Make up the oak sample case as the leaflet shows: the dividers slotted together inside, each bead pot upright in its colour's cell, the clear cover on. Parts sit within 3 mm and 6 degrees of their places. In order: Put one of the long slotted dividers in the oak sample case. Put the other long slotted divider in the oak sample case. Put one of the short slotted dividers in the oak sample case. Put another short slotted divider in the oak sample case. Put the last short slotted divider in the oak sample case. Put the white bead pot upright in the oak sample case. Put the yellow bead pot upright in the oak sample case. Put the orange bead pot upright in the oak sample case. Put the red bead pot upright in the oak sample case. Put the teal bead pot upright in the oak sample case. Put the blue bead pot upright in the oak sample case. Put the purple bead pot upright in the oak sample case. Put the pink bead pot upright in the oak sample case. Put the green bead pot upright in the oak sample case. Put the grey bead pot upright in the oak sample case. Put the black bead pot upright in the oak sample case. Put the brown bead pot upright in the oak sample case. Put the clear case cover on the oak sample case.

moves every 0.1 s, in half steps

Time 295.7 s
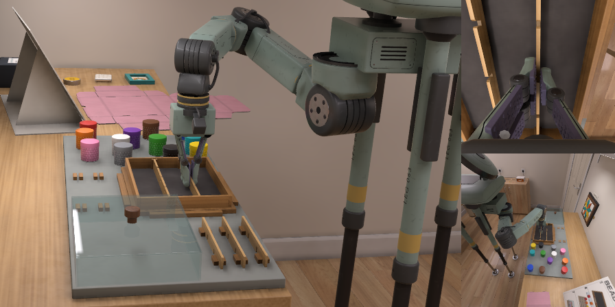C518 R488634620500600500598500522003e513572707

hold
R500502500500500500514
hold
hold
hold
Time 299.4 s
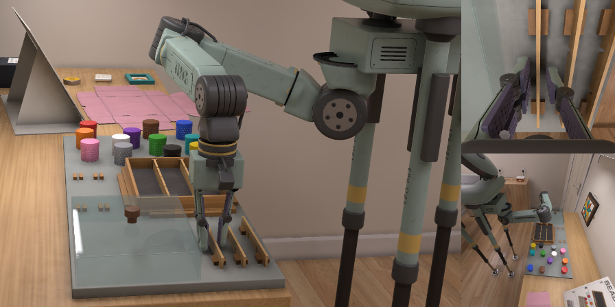C518 R501637553500600500598500522020e478571640

R500500500500498500480
hold
hold
hold
hold
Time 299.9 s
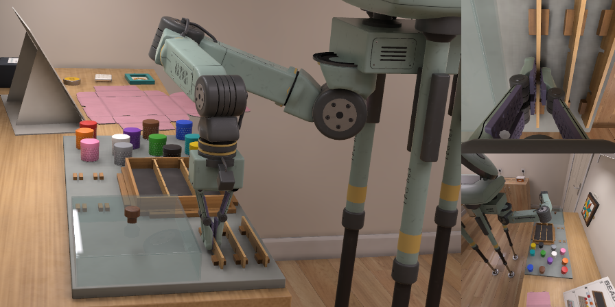C518 R502637553500600500597500523004e477571640

hold
R500494500
R500464500
R498432504500498500500
R491426529500484500500
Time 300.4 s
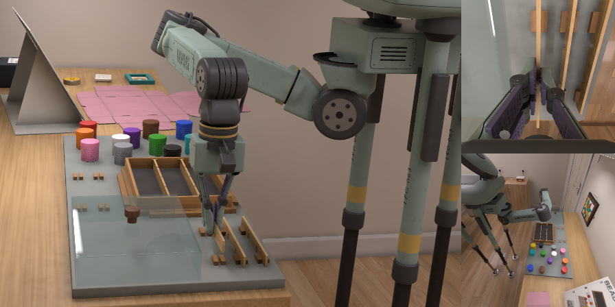C518 R501630553500600499597500523003e479568641

R482438558500468500500
R473464593501450498500
R467484617502436496500
R462496628500430496500
R461500629499428497500e534550628
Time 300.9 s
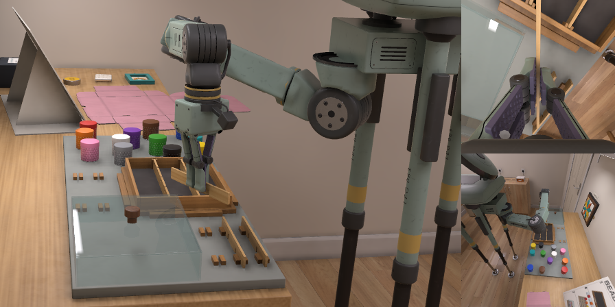C518 R493620580502600498572500569003e482574667

R463502630501428498500e555522626
R463502630501428498500e573502621
R463502630501428498500e586494616
R463502630501426498500e592492603
R463502630501426498500e596488590
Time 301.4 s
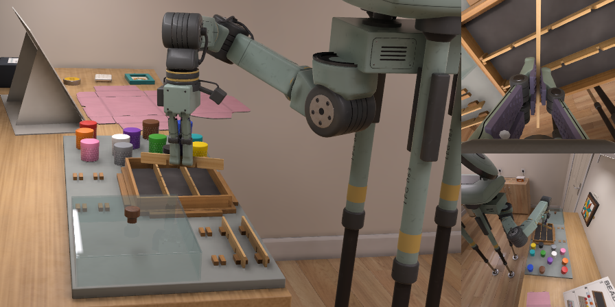C518 R483620614504600499514501599003e501576698

R465506620501432498500e590488572
R472520595501446498500e571496552
R481530566501460498500e542512532
R491526535501478498500
R497514512
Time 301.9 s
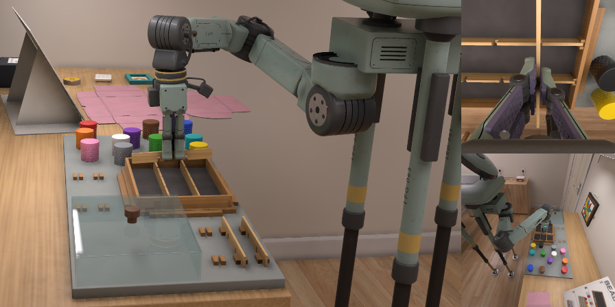C518 R478625633506600500478501597003e517578711

hold
R500502500502500501500
R500500500
R500500500
hold
R499504502
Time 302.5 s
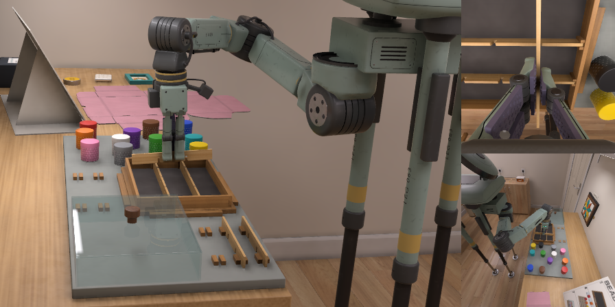C518 R478626633506600501478500597003e517578711

R499506502
R500510500
R500510500
R498510499
R496508498
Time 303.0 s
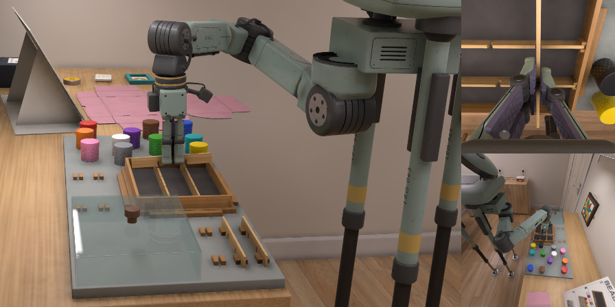C518 R478628633506600501478500597003e517579711

R496508498499500502500
R498510499498500504500
R500512500498500504500
R499512502500500504500
R502512501500500504500
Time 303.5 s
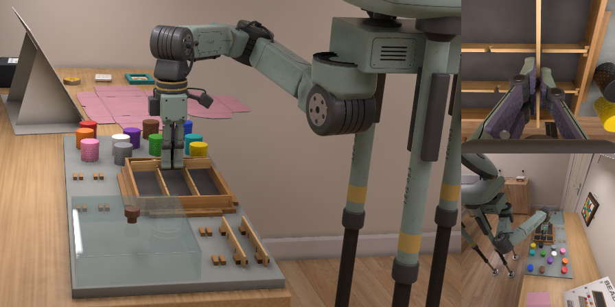C518 R478631633503600501478500597003e517580712

R502512501498500504500
R500512500499500502500
R500510500499500502500
R500510500
R500510500
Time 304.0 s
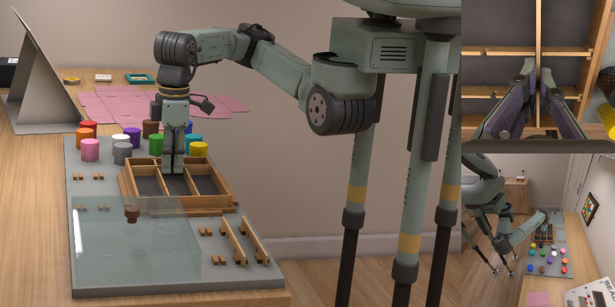C518 R478633633501600500478500597003e518582713

R500508500
hold
hold
R500502500500500500514
hold
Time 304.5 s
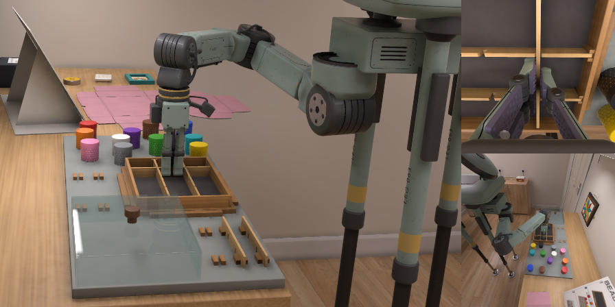C518 R478634633500600500478500597007e518582713

hold
hold
hold
hold
R500492500500502500500
R500462500500508500500
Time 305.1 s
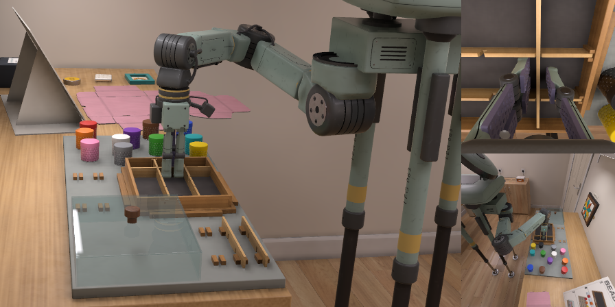C518 R478634633500600500478500598020e518582713

R503434493500516500500
R516428465500532500500
R529442432500546500500
R539466404500556500500
R547484387500560500500e436450429
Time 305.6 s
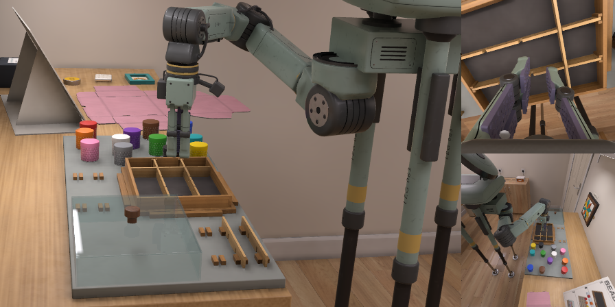C518 R483619620500600500510500599020e513568705

R548496384501562498500e415482417
R549500382500562500500e406502407
R550502380498564499500e409508395
R548502384498562499500e425496389
R549500382498564499500e433494377
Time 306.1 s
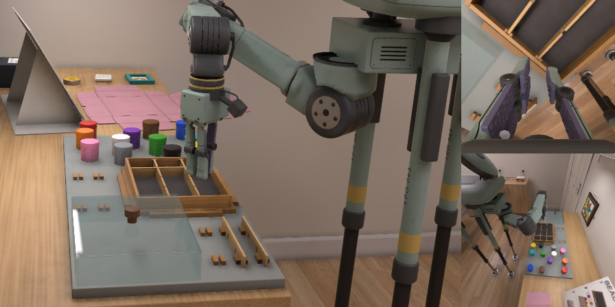C518 R496619589500600501562499578020e491564679

R548500384497562501500e440508372
R549504382497562501500e453504367
R547510387498560499500e465510370
R541524404500554500500e477508391
R530534428498544499500e483520416
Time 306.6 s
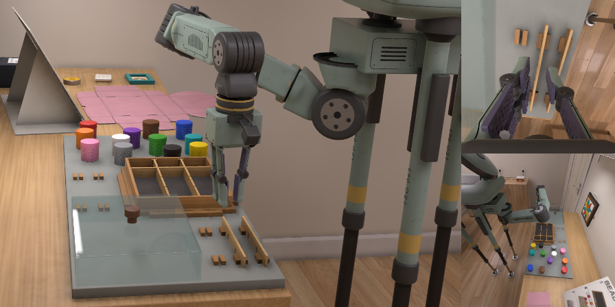C518 R509621560500600501594500534020e480565645

R515526463497526501500e487526457
R503514488497512501500e489528486
hold
hold
hold
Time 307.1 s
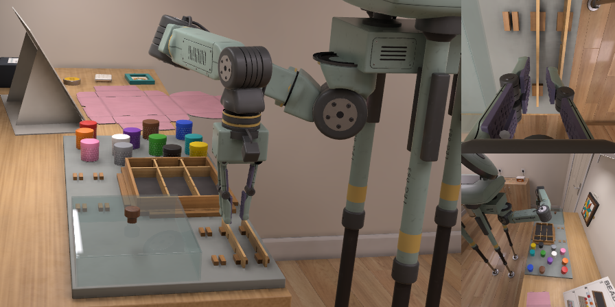C518 R511625555500600500597500522020e478570639

R499524497
R499548497
R499558497
R501550498
R500530500
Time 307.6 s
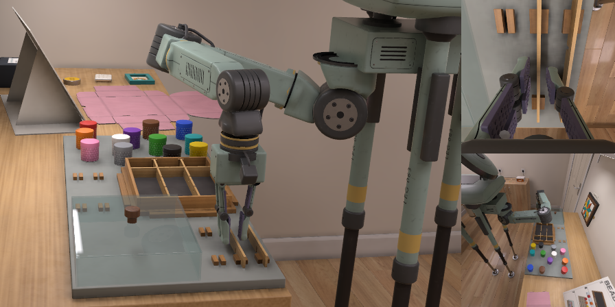C518 R510635555500600500597500522020e476574638

R500510500
hold
hold
R500500500500500500480
hold
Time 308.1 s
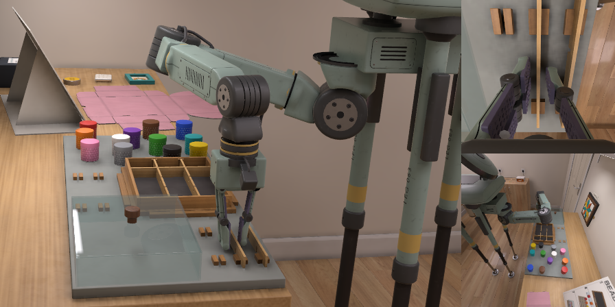C518 R510637555500600500597500522017e476575638

hold
hold
hold
hold
R500494500
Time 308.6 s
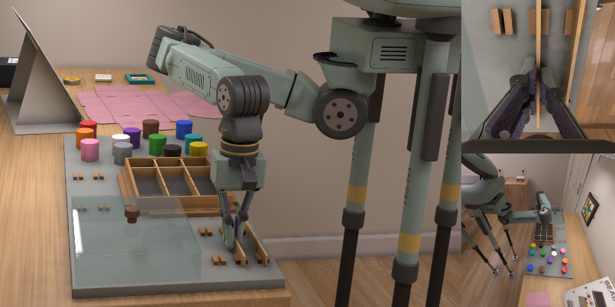C518 R511637555500600500597500522003e476575638

R500464500
R498434504500498500500
R489426524498484499500
R478438547499466497500
R465464572501450498500
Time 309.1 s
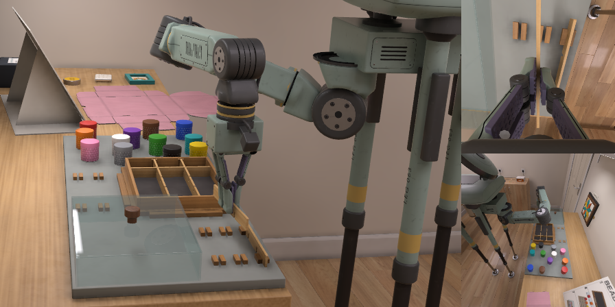C518 R508623559500600499594500534003e478571645

R457484590501438498500
R454496602499430497500e519532614
R453500604499428497500e535510617
R455500603501428498500e543504614
R455500600501430498500e549504606
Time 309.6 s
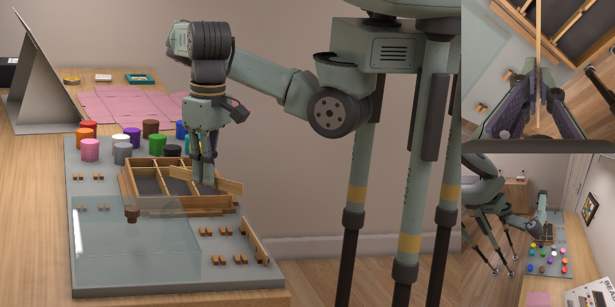C518 R496620587503600499552500585003e484577673

R454502600501430498500e557502603
R454502602499430497500e568490597
R454502600499430497500e569494586
R455506598501430498500e568494577
R464518580500442500500e555498553
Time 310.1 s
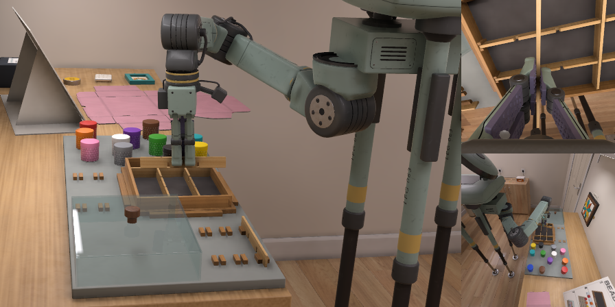C518 R485621611505600500498500600003e501577698

R474528558500456500500e544496540
R487524529500474500500e524494520
R496514509
hold
hold
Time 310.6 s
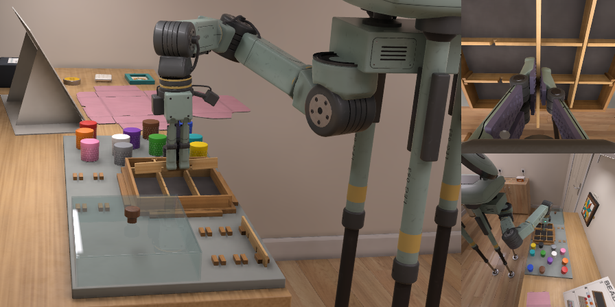C518 R481626619505600501477501597003e507576703

hold
R500502500
R500504500502500501500
R500508500
R500510500
R498512499
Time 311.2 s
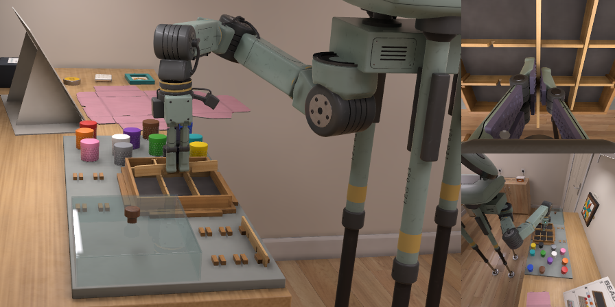C518 R481627619505600502477500597003e506576703

R496510498
R496506498
R497508501499502502500
R500510500498502504500
R500512500498500505500
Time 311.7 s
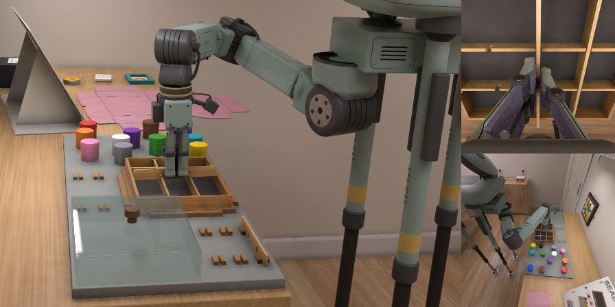C518 R481629619504600501478500598003e506578703

R500512500
R500512500500500504500
R500512500500500504500
R500512500
R500512500499500502500
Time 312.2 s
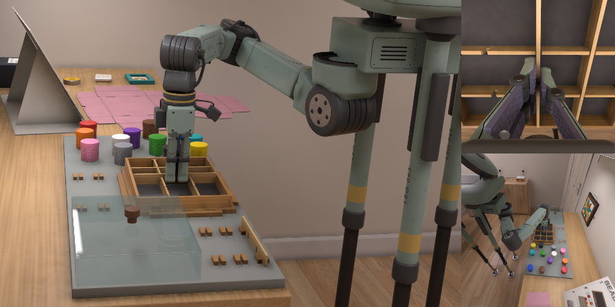C518 R481633619500600500478500597003e507579705

R500512500
R500510500
hold
hold
R500502500500500500514
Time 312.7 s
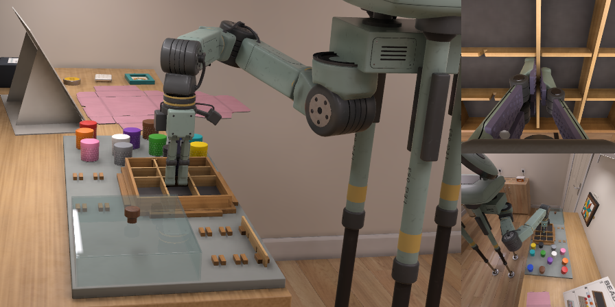C518 R481634619499600500478500598004e507580705

hold
hold
hold
hold
hold
R500492500500502500500
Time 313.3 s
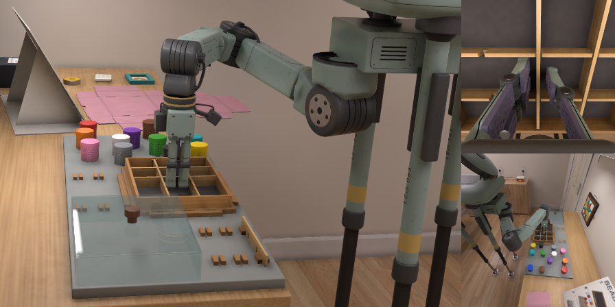C518 R481634619499600500478500598020e507580705

R500460500500508500500
R505432494500520500500
R523428464500540500500
R542444431501556498500
R557468407501566498500e455442429
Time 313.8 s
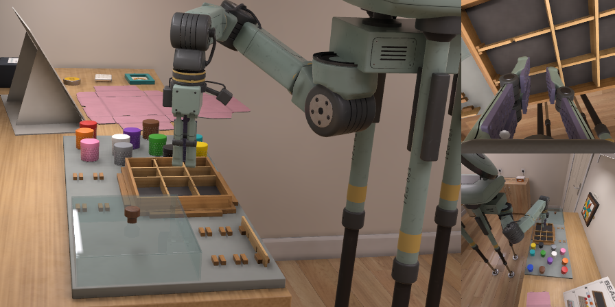C518 R487620609499600501510499599020e506568699

R564488397500570500500e435474416
R567498392498572499500e426492403
R568500390498572499500e429494391
R569500391498572499500e428508377
R569502391498572499500e435514372
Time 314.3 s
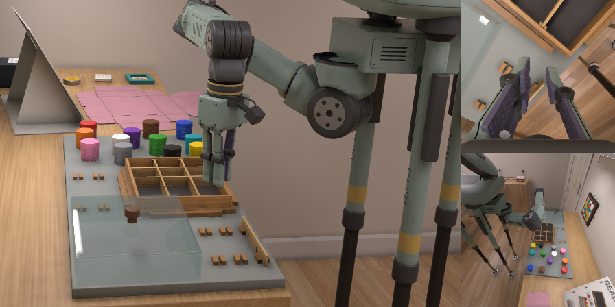C518 R505619581499600501569500573020e488564672

R569504393498572499500e449510365
R566510394498570499500e462512362
R557522407498564499500e479504383
R543534429498554499500e488510411
R523526464498532499500e490524449
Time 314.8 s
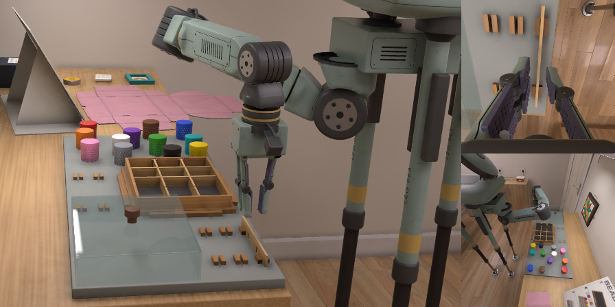C518 R519624558500600501597500525020e479565640

R508514488498512499500e490526482
Re495516498
hold
hold
R500506500
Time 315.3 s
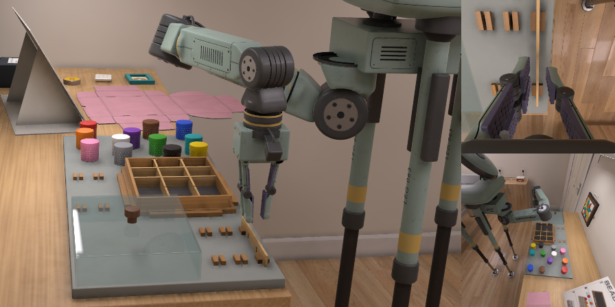C518 R520625557500600500597500523020e478569637

R500526500
R499546497499502502500
R500554496
R501550498
R500530500
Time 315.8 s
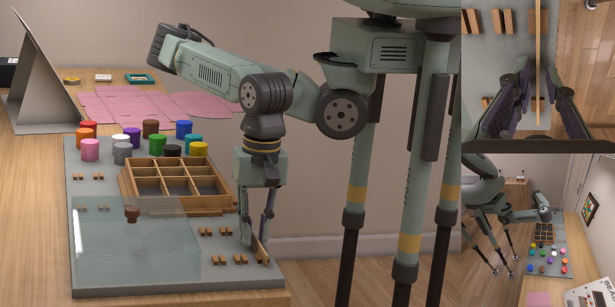C518 R520636557499600500598501522020e477573636

R500510500
hold
hold
R500500500498500499480
hold
hold
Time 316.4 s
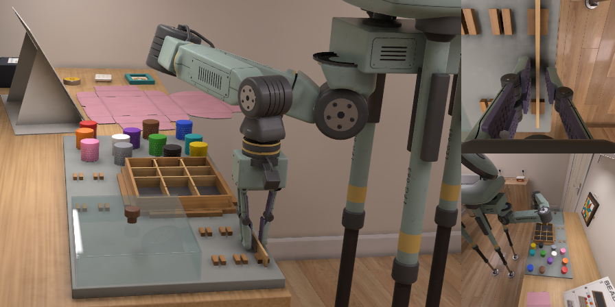C518 R520637557500600499598500522018e476574636

hold
hold
hold
hold
hold
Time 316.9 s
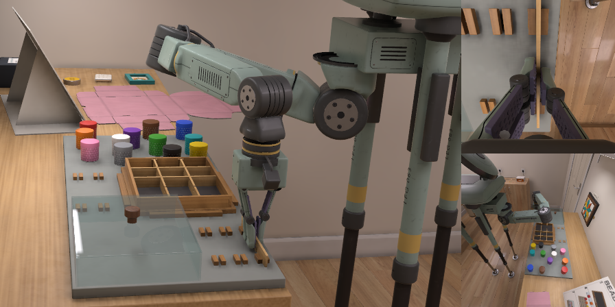C518 R520637557500600499598501522003e476574637

R500480500
R500446500
R493426510500492500500
R479430526500476500500
R464450545501456498500
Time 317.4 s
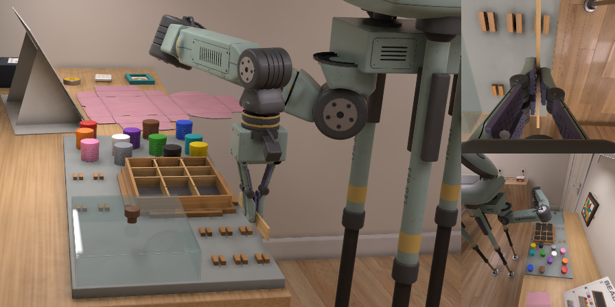C518 R519626558500600499596501526003e478570641

R454474563501442498500
R447490573501434498500e502538587
R444498575501430498500e513522596
R446500576501428498500e524506597
R447500573499430497500e532498594
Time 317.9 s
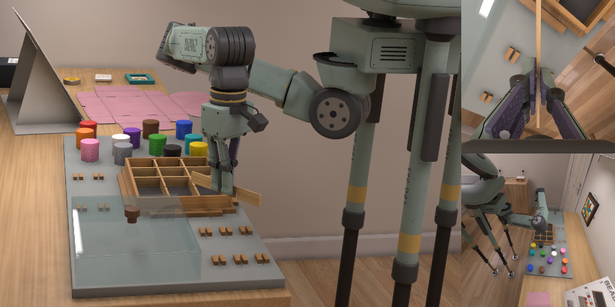C518 R504620577503600499563499578003e480576664

R445500572499432497500e535500586
R445500574501432498500e539498579
R446502574500430500500e543496574
R447504573498430499500e544498568
R453512564498436499500e541496556
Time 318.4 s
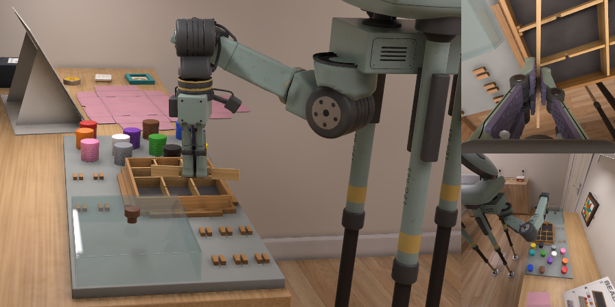C518 R490621597505600500505500600003e491577686

R462524551501448498500e526510540
R477526531502466501500e512518523
R489520515500482500500e505512509
Re501506503
R500502500
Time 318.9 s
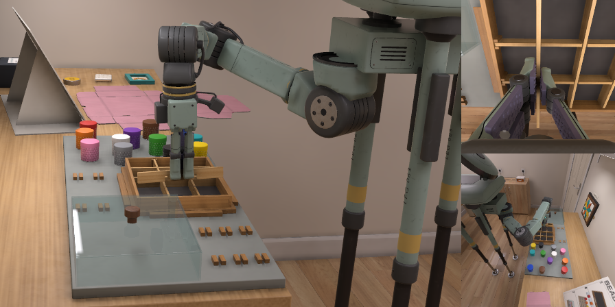C518 R484626604506600501477500597003e495579692

hold
hold
hold
R500502500
R500506500
R500508500501500498500
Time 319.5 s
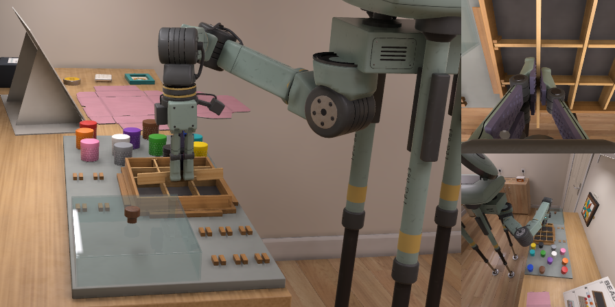C518 R484626604506600501478500597003e495580692

R500510500
R497510501
R496508500
R496508498
R498510499499502502500
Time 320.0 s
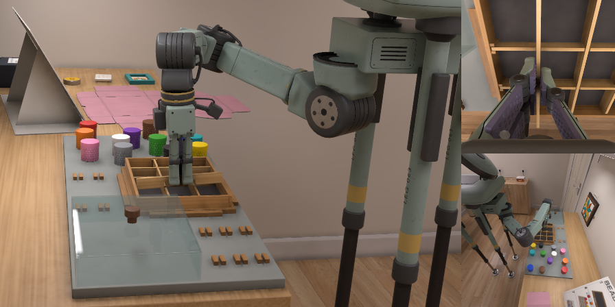C518 R484629604507600501478500597003e494581692

R498512499498500504500
R498512499500500504500
R500512500500500504500
R500512500498500504500
R500514500498500504500
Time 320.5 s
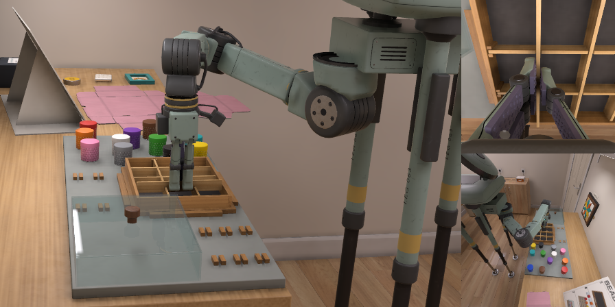C518 R484631604503600501478500597003e495582693

R500512500
R500512500499500502500
R500512500
R500510500
hold
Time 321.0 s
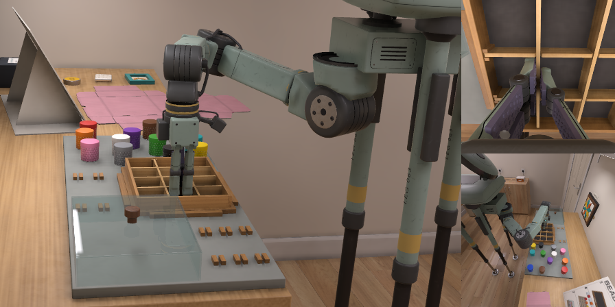C518 R484634604501600500478500597003e495584694

hold
R500502500500500500540
R500502500500500500540
R500500500500500500540
R500500500500500500540
